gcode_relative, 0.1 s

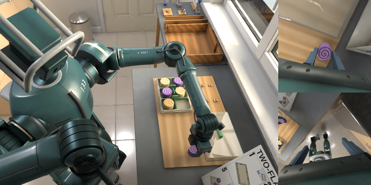R 379 -173 422, 0 0 -100, 0 -100 0, 110. L 539 212 75, 0 0 -100, 66 -75 0, 45. Base. Camera 541 -261 947, -33 55 -77, 86 52 0

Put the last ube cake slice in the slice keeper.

T2 G91 G1 X-6.9 Y10.7 Z11.6 A0.0 B0.0 C0.0 S43.7
